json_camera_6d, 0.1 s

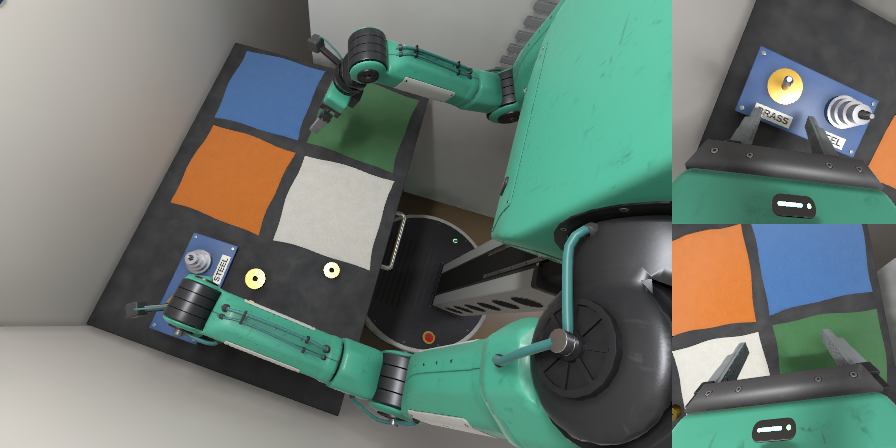R -28 -279 775, -41 13 90, 34 -89 29, 110. L -309 180 704, -39 24 89, 8 -95 29, 66. Base. Camera 1606, 0 -30 -96
{"right": {"position": [-0.028, -0.279, 0.775], "rotation": [-0.844, -0.430, -0.322, 0.345, -0.893, 0.289], "gripper": 0.110}, "left": {"position": [-0.309, 0.180, 0.704], "rotation": [-0.919, -0.184, -0.348, 0.080, -0.953, 0.291], "gripper": 0.066}, "base": [0.000, 0.000, 0.000]}

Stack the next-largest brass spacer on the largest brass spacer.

{"right": {"position": [-0.028, -0.279, 0.775], "rotation": [-0.843, -0.430, -0.322, 0.345, -0.893, 0.289], "gripper": 0.110}, "left": {"position": [-0.270, 0.164, 0.705], "rotation": [-0.911, -0.252, -0.326, 0.158, -0.944, 0.288], "gripper": 0.066}, "base": [0.000, 0.000, 0.000]}
